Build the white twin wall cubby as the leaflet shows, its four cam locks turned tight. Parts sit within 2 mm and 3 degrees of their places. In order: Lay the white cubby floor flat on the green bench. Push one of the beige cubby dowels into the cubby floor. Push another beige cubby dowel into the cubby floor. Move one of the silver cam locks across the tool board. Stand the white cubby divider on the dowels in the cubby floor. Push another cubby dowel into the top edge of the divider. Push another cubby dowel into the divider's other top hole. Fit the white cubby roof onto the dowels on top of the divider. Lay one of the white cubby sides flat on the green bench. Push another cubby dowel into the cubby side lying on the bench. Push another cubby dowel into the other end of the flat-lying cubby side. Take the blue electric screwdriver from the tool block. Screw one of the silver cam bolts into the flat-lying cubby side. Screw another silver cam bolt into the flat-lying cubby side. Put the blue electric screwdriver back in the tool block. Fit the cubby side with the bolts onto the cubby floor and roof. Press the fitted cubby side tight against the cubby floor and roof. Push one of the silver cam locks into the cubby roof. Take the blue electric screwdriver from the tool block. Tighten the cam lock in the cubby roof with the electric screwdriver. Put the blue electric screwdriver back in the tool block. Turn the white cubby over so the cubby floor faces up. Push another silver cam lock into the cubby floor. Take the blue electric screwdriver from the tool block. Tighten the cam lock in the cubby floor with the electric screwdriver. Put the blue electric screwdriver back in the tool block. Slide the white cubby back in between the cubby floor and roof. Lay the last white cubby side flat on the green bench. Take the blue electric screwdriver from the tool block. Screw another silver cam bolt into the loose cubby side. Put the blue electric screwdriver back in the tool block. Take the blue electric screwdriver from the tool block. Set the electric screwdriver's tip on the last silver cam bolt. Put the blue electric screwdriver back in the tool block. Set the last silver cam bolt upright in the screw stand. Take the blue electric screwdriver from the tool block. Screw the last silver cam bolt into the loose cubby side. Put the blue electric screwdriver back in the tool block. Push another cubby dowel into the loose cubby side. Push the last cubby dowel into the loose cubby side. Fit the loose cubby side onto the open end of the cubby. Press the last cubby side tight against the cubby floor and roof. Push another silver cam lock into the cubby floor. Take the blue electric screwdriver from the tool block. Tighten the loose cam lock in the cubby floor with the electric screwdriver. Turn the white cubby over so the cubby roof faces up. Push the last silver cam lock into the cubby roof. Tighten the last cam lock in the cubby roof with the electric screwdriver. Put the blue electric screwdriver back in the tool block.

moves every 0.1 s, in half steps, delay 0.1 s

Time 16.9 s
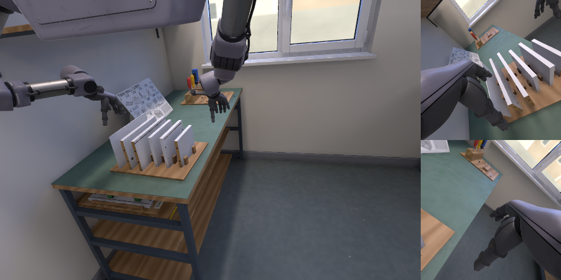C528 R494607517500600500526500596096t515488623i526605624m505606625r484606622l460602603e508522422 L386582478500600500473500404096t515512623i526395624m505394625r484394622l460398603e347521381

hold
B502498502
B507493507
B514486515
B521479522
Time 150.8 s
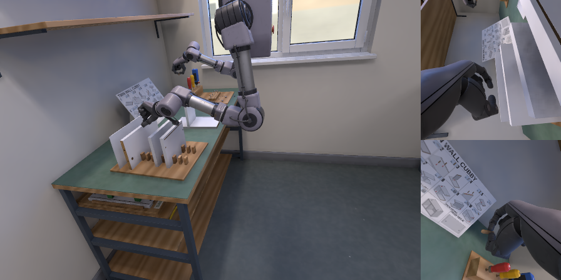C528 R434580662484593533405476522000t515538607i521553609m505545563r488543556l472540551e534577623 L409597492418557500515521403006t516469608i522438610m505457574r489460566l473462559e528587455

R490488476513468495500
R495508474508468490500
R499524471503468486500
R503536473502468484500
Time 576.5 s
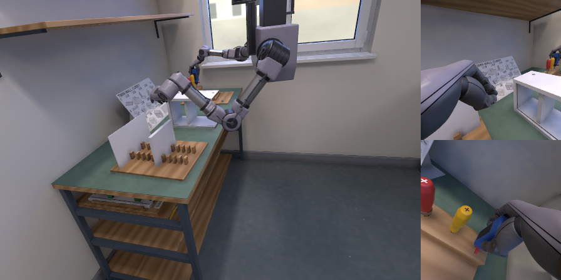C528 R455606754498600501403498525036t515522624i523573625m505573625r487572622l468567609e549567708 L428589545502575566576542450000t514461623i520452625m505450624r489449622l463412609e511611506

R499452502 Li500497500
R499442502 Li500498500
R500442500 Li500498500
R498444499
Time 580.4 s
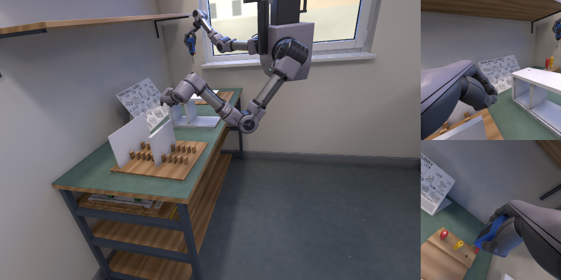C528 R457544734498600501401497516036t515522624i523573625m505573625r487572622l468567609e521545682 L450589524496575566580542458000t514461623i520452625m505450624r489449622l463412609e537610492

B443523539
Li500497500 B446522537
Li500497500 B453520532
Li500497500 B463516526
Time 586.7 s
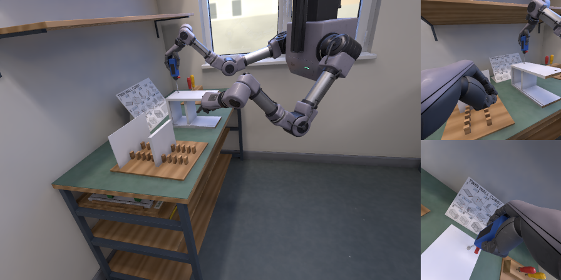C528 R435562618498600500403498526036t515522624i523573625m505572625r487572622l468567609e519568606 L489589496486575565586542470000t514461623i520452625m505450624r489449622l463412609e579611477

Li500497500
Li500497500
Li500497500
Li500498500
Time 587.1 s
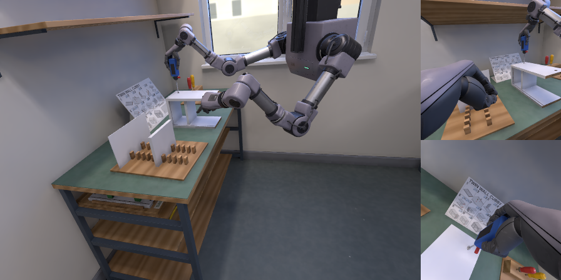C528 R435562618498600500403498526036t513521624i523572625m505572625r487573622l468567609e519568606 L489589496486575565586542470000t514461623i520452625m505450624r489449622l463412609e579611477

Li500498500
Rt507539485i499483496r500492498
Li500497500
Li500497500
Li500497500
Rt508539485 Li500498500
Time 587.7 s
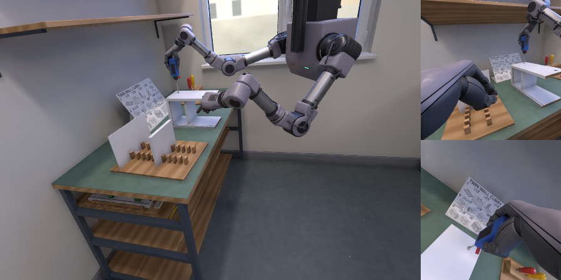C528 R435562618498600500403498525036t512521624i523572625m505573625r487574622l468567609e519568606 L489589496486575565586542470000t514461623i520452625m505450624r489449622l463412609e579611477

Li500498500
hold
Li500497500
Li500497500
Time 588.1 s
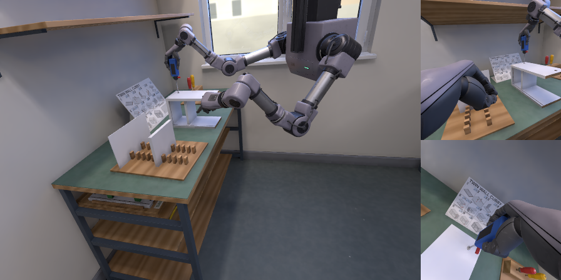C528 R435562618498600500403498525036t513521624i523572625m505573625r487573622l468567609e519568606 L489589496486575565586542470000t514461623i520452625m505450624r489449622l463412609e579611477

Rt508539485r500492498 Li500497500
Li500497500
Li500498500
Li500498500
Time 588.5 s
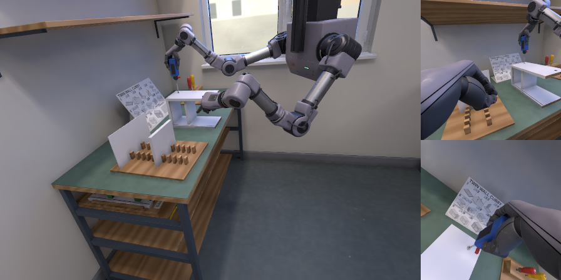C528 R435562618498600500403498525036t514521624i523572625m505572625r487573621l468567609e519568606 L489589496486575565586542470000t514461623i520452625m505450624r489449622l463412609e579611477

hold
hold
R500506500
R498498499 Li500497500
R498486499 Li500497500
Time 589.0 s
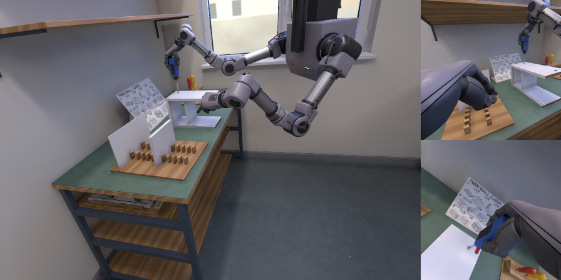C528 R434562618499600500403499525036t515522624i523572625m505572625r487572621l468567609e519567605 L490589496487575565586542470000t514461623i520452625m505450624r489449622l463412609e579611477

R498476499t507539485i499481495r500493498 Li500497500
R498466499500502500500 Li500498500
R500468500 Li500498500
R500476500t502539485i499480494m500487496r500495499
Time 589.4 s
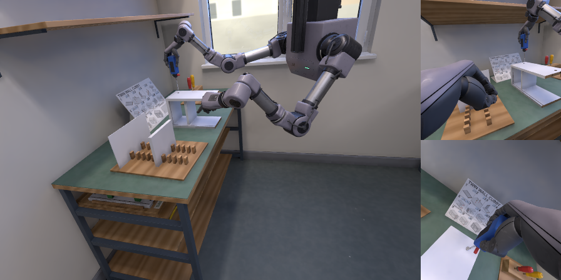C528 R434556618499600500404499527036t519522624i523573626m505572625r487570621l468567609e518562605 L490589496487575565586542470000t514461623i520452625m505450624r489449622l463412609e579611477

R500484500 Li500497500
Li500497500
Li500497500
Li500498500
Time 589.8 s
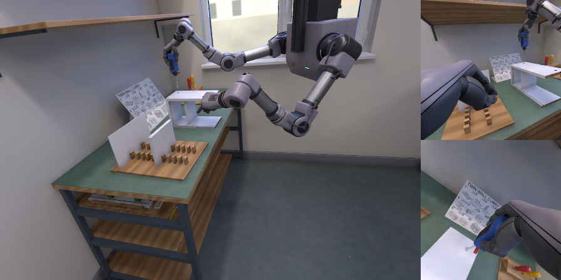C528 R434555618499600500404499527036t518522624i523573625m505572625r487570621l468567609e517560604 L490589496487575565586542470000t514461623i520452625m505450624r489449622l463412609e579611477

Li500498500
Rt501539485
Li500497500
Li500497500
Li500497500
Li500498500
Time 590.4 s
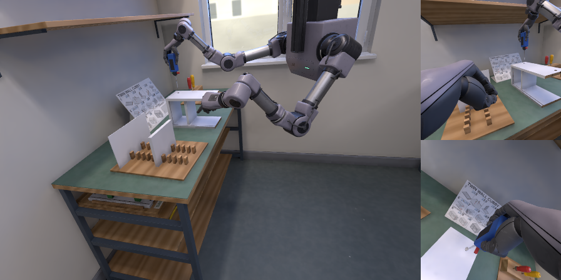C528 R434555618499600500404499527036t516522624i523573625m505572625r487571621l468567609e517561604 L490589496487575565586542470000t514461623i520452625m505450624r489449622l463412609e579611477

Li500498500
R499492502
R501466503502498501500 Li500497500
R504442506505496504500 Li500497500
R508464512509492510500 Li500497500
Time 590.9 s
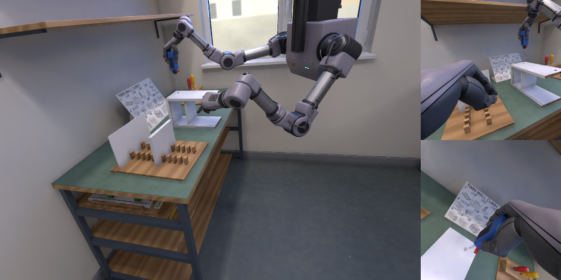C528 R435549618498600501403497525036t516522624i523573625m505572625r487571621l468567609e517556604 L490589496487575565586542470000t514461623i520452625m505450624r489449622l463412609e579611477

R516504519512486514500 Li500498500
R522538524515482515500 Li500498500
R525550530518480518500
R524560531520478519500t501539485 Li500497500
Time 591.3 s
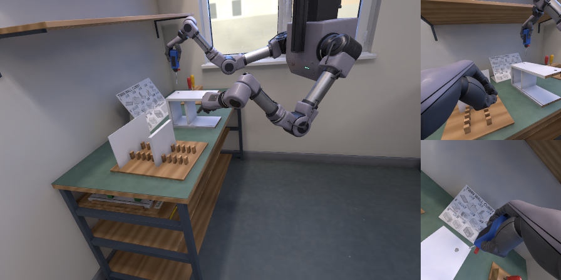C528 R438554624485598511402483512036t516522624i523573625m505572625r487571621l468567609e521572610 L490589496487575565586542470000t514461623i520452625m505450624r489449622l463412609e579611477

R526562532520480519500 Li500497500
R526564532518480518500 Li500497500
R526566532518478518500 Li500497500
R526562532519478521500 Li500498500
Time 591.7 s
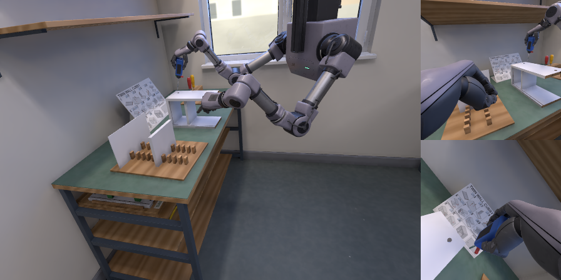C528 R443568631468592521405469493036t515522624i523572625m505572625r487572621l468567609e533592624 L490589496487575565586542470000t514461623i521452625m505450624r489449622l463412609e579610477

R525560530518480520500 Li500498500
R517538518511486511500
hold
hold
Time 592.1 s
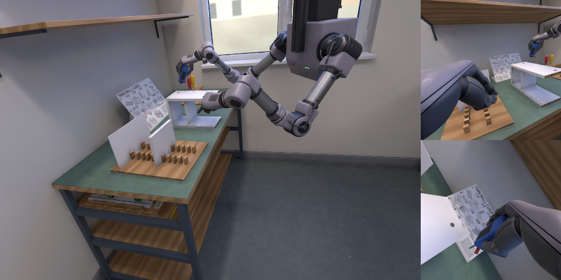C528 R446576635458587525410462480036t515522624i523572625m505572625r487572621l468567609e544600636 L490589496487575565586542470000t514461623i520452625m505450624r489449622l463412609e579611477

Li500497500
Li500497500 B501500499
Li500497500 B507497494
Li500497500 B518492485
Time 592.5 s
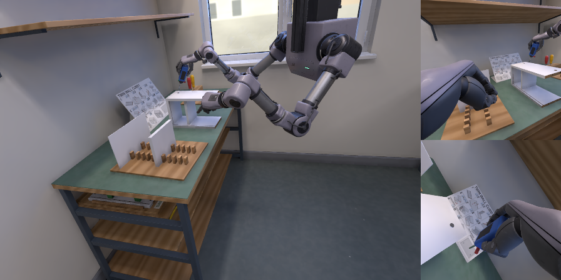C528 R446576636458587525409462481036t515522624i523572625m505572625r487572621l468567609e544600637 L489589496487575565586541469000t514461623i520452625m505450624r489449622l463412609e577611477

Li500498500 B532486474
R491492505501500503500 B543482465
B550478459
Li500497500 B555476455
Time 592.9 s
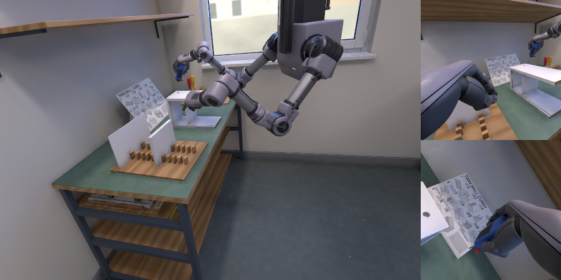C528 R436576656460587529408461490036t515522624i523572625m505572625r487572621l468567609e534600648 L465589513493575566582542461000t514461623i520452625m505450624r489449622l463412609e552611485

Li500497500 B556475454
Li500497500 B553477456
Li500498500 B546480462
Rt504539485i499481495m500486495 Li500498500 B538483469
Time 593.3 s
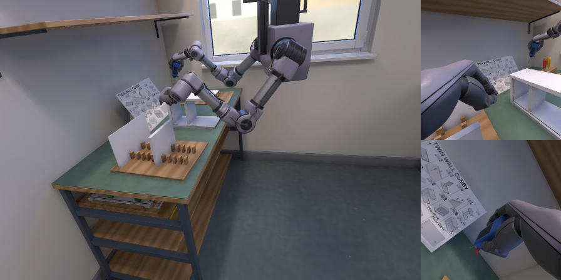C528 R426576686464587534408461502036t515522624i523572625m505572625r487572621l468567609e523600664 L436589540502575566576542450000t514461623i520452625m505450624r489449622l463412609e519610500

B525489479
B512495489
hold
Li500497500
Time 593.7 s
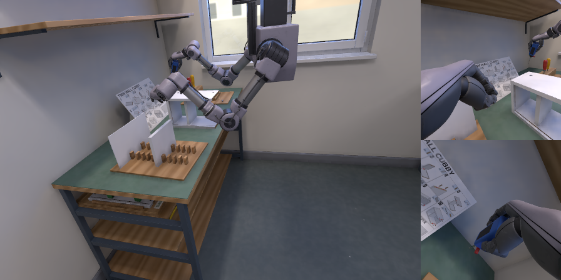C528 R424576695466587536408461506036t515522624i523572625m505572625r487572621l468567609e520600669 L429589549505575566574542447000t514461623i520452625m505450624r489449622l463412609e509610506

Li500497500
Li500497500
Li500498500
Li500498500
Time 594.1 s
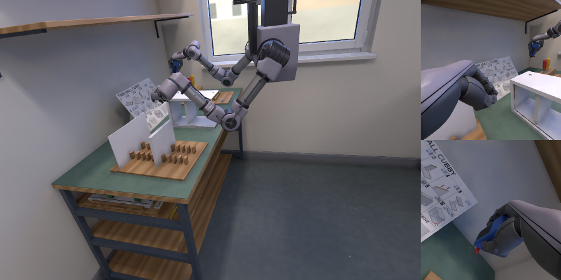C528 R425576694466587536408461506036t515522624i523572625m505572625r487572621l468567609e520600669 L429589548505575566574542448000t514461623i520452625m505450624r489449622l463412609e510611506

hold
hold
R501494546498502488500 Li500497500
R503490592496504479500 Li500497500
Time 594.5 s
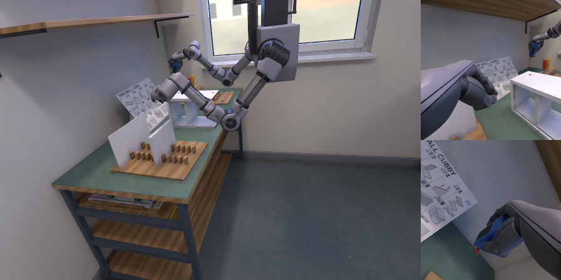C528 R425576697468588535407464506036t515522624i523572625m505572625r487572621l468567609e519598671 L429589548505575566574542448000t514461623i520452625m505450624r489449622l463412609e510611506

R508482618493506475500 Li500497500
R514482612490506476500 Li500497500
R526482604487506479500 Li500498500
R538482602486506481500 Li500498500
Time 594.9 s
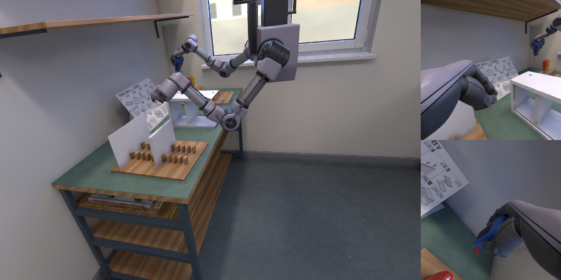C528 R428573721486595529403481512036t515522624i523572625m505572625r487572621l468567609e517583682 L429589548504575566574542448000t514461623i520452625m505450624r489449622l463412609e510611506

R547478602485506485500
R555476598481506488500
R563478589478504491500
R570480583475504492500 Li500497500
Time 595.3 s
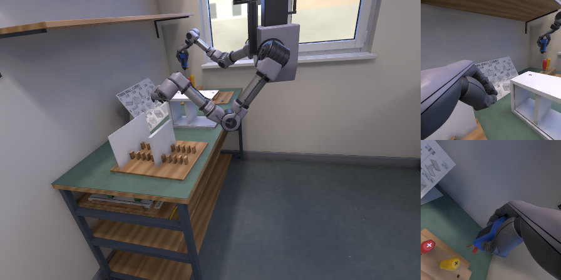C528 R440569741496599516402494518036t515522624i523573625m505572625r487572621l468567609e519569691 L429589548504575566574542448000t514461623i520452625m505450624r489449622l463412609e510611506

R571488575476504496500 Li500497500
R564502561477502499500 Li500497500
R544538540486500498500 Li500498500
R520566519494500500500 Li500498500
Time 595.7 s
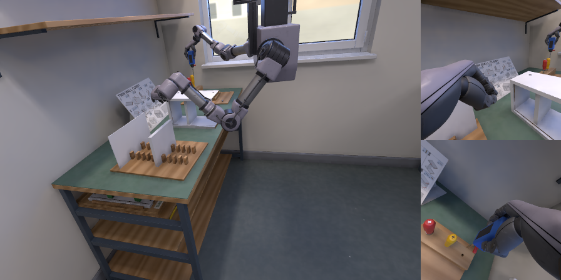C528 R453571754499600499402499519036t515522624i523573625m505572625r487572621l468567609e525560698 L429589549505575566574542448000t514461623i520452625m505450624r489449622l463412609e510611506

R507570505
R502550501 Li500497500
R500530500 Li500497500
R498516499 Li500497500
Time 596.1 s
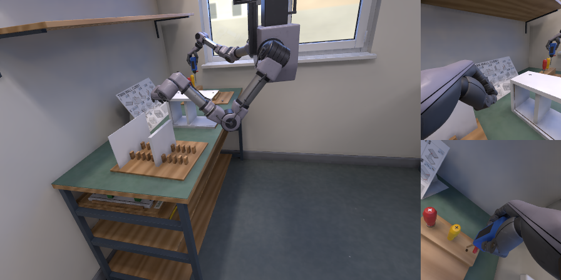C528 R454584754499600498402499520036t515522624i523573625m505572625r487572621l468567609e532566700 L429589548505575566574542448000t514461623i520452625m505450624r489449622l463412609e510611506

R499506502 Li500498500
Li500498500
hold
Li500497500
Li500497500
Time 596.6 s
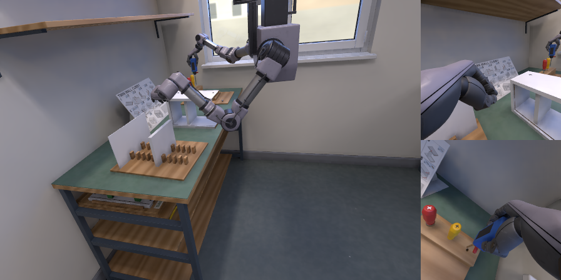C528 R454585754499600498402499520036t515522624i523573625m505572625r487572621l468567609e532566700 L429589548505575566574542448000t514461623i520452625m505450624r489449622l463412609e510611506

Li500497500
Li500498500
Li500498500
hold
Li500497500
R500498500t505539485r500494499 Li500497500
R500502500504500500500 Li500497500
R500508500507500499500 Li500497500
R500510500510500498500 Li500498500
R500508500509502499500 Li500498500
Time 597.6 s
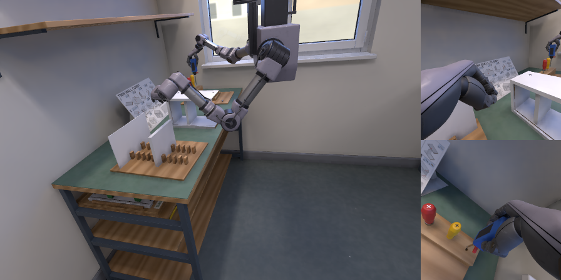C528 R454586754500600502402499520036t515522624i523573625m505572625r487571621l468567609e534568700 L429589548505575566574542448000t514461623i521452625m505450624r489449622l463412609e510611506

R500504500
R500500500503500499500
hold
Li500497500
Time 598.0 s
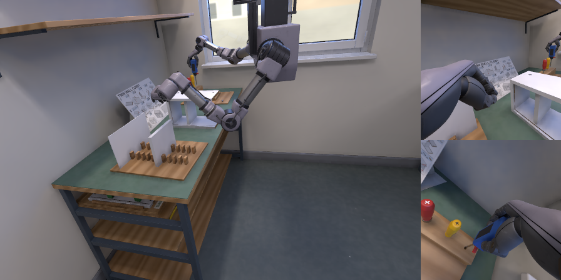C528 R454587754500600506402499520036t515522624i523573625m505572625r487571621l468567609e536569701 L429589548505575566574542448000t514461623i520452625m505450624r489449622l463412609e510611506

Li500497500
Li500497500
Li500498500
Li500498500
hold
Li500497500
R500500500 Li500497500
R498508504 Li500497500
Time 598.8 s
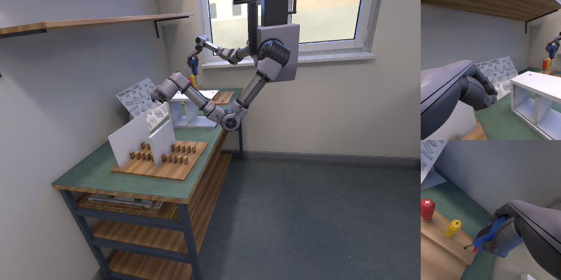C528 R454587754500600505402499520036t515522624i523573625m505572625r487571621l468567609e536569701 L429589548505575566574542448000t514461623i520452625m505450624r489449622l463412609e510611506

R498516506 Li500498500
R498518504 Li500498500
R499512502
R501508503 Li500497500
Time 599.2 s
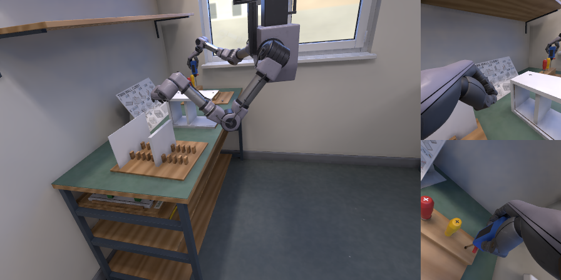C528 R454591755500600505402499520036t515522624i523573625m505572625r487571621l468567609e536570700 L429589548505575566574542448000t514461623i520452625m505450624r489449622l463412609e510611506

R499508502 Li500497500
Li500497500
R500500500 Li500498500
Li500498500
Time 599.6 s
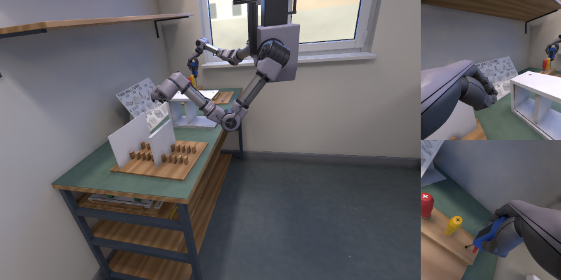C528 R454592755500600505402499520036t515522624i523573625m505572625r487571621l468567609e536571700 L429589548505575566574542448000t514461623i521452625m505450624r489449622l463412609e510611506

hold
Li500497500
Li500497500
Li500497500
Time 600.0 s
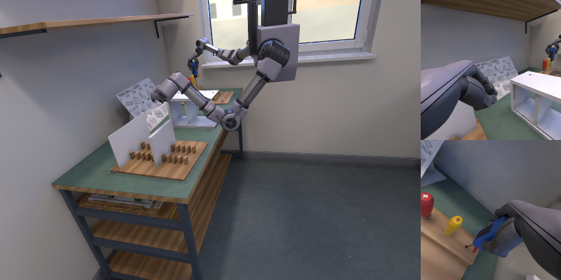C528 R454592755500600505402499520036t515522624i523573625m505572625r487571621l468567609e536571700 L429589548505575566574542448000t514461623i520452625m505450624r489449622l463412609e510611506

Li500498500
Li500498500
hold
R500500500 Li500497500
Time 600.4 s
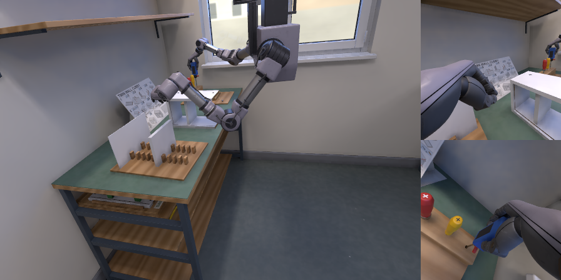C528 R454592755500600505402499520036t515522624i523573625m505572625r487571621l468567609e536571700 L429589548505575566574542448000t514461623i520452625m505450624r489449622l463412609e510611506

R500516500 Li500497500
R500532500 Li500497500
R500540500 Li500498500
R500540500 Li500498500
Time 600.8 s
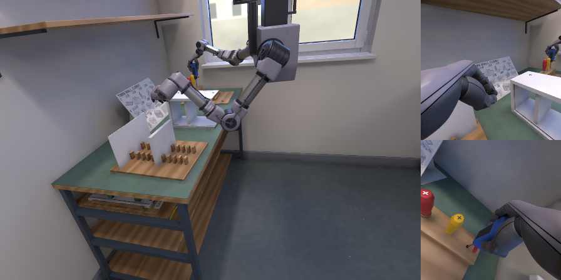C528 R454597755500600505402499520036t515522624i523573625m505572625r487571621l468567609e538573700 L429589548505575566574542448000t514461623i521452625m505450624r489449622l463412609e510611506

R499540502
R499536502 Li500497500
R500522500 Li500497500
Li500497500
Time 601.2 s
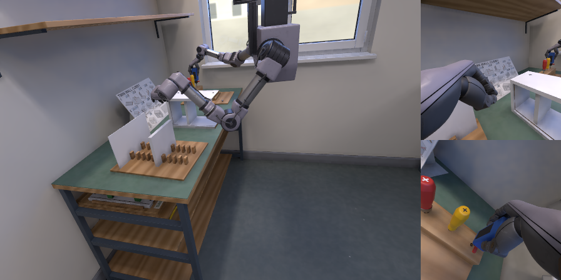C528 R454606755500600505402499520036t516522624i523573625m505572625r487571621l468567609e539575700 L429589548505575566574542448000t514461623i520452625m505450624r489449622l463412609e510611506

R499498502 Li500498500
Li500498500
Rt502530490i499485496m500489496r500496499
Rt500511498i500495499m500496499r500499500 Li500497500
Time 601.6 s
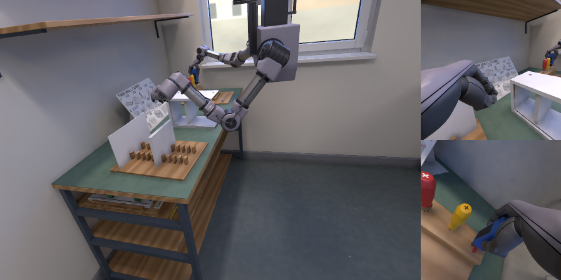C528 R454606755500600505402499520036t516522624i523573625m505572625r487571621l468567609e539575700 L429589548505575566574542448000t514461623i520452625m505450624r489449622l463412609e510611506

Rt500499500i500501500m500501500r500501500 Li500497500
Rl500501500 Li500497500
Ri500501500m500501500r500501500l500502500 Li500497500
Rt500500499i500501500m500501500r500501500 Li500498500
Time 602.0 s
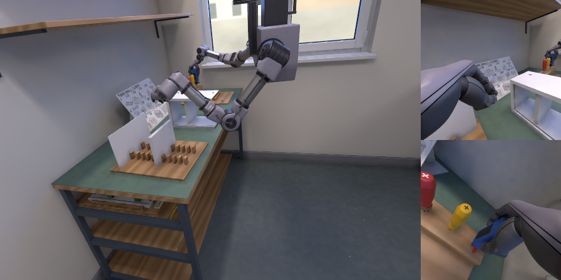C528 R454606755500600506402499520040t515519624i523574625m505574626r487573622l468568609e539575700 L429589548505575566574542448000t514461623i521452625m505450624r489449622l463412609e510611506

Rt500498500i500503500m500503500r500503500l499504500 Li500498500
R500500500t500493500i501506500m500506500r499506500l498508500
Rt500491500i501509500m500509500r499509500l498511500
Rt500490500i501510500m500510500r499511500l497514500
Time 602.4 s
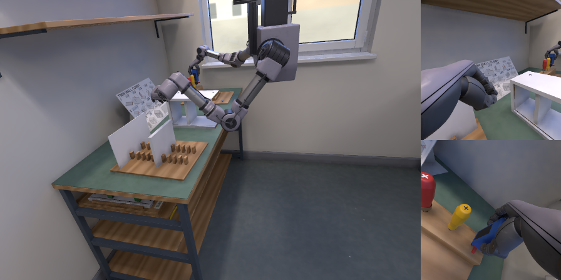C528 R454606755500600506402499520048t515515624i523579625m505578626r487577622l466574610e540575700 L429589548505575566574542448000t514461623i520452625m505450624r489449622l463412609e510611506

Ri501508500m500508500r499509500l498508500 Li500497500
Ri500504500m500504500r500505500 Li500497500
Ri500501500l499502500 Li500497500
Ri500499500 Li500498500
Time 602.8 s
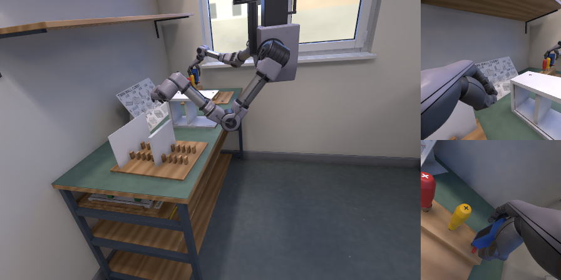C528 R454606755500600506402499520065t515507624i524588625m505587626r486587622l464586610e540575700 L429589548505575566574542448000t514461623i520452625m505450624r489449622l463412609e510611506

Li500498500
hold
Li500497500
Li500497500
Li500497500
R500496500 Li500498500
R500470500 Li500498500
R500444500
R499430502 Li500497500
